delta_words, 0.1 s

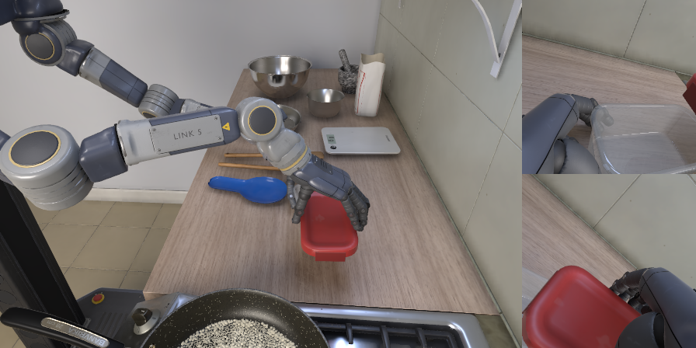R 111 433 499, 5 100 -6, 100 -5 -7, 95, tips 15 -12 123, 21 99 124, 4 99 125, -13 99 121, -27 92 108. L 104 522 661, 10 59 -80, -99 0 -12, 71, tips 15 -5 124, 24 -91 125, 6 -90 125, -10 -42 56, -22 -42 51. Camera 1441, -2 55 83, 100 3 0

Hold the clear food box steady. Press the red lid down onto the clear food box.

R right 0 close 14t499514503i500493501m500493500r500497500l500500500 L left 3 near 4 cw 1 close 15t501487500i500507500m500506499r500500500l501501501
